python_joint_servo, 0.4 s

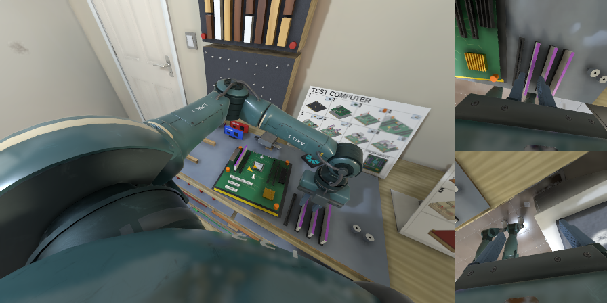R joints 109 83 -103 118 -85 94 -145, 362 -380 216, 0 0 -100, 0 -100 0, 110. L joints 86 21 -103 97 -95 77 -88, 429 43 86, 0 0 -100, 25 -97 0, 26. Torso joints 432. Base. Head 46 44. Camera 86 59 543, 50 51 -70, 72 -69 0
right.servo_j([1.902, 1.452, -1.797, 2.059, -1.488, 1.642, -2.536])
right.gripper.move(0.110)
left.servo_j([1.509, 0.369, -1.790, 1.697, -1.657, 1.340, -1.540])
left.gripper.move(0.026)
torso.move(0.432)
base.move(0.000, 0.000, 0.000)
head.move(0.805, 0.775)

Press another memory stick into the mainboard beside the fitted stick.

left.servo_j([1.493, 0.368, -1.800, 1.691, -1.672, 1.325, -1.541])
head.move(0.802, 0.775)
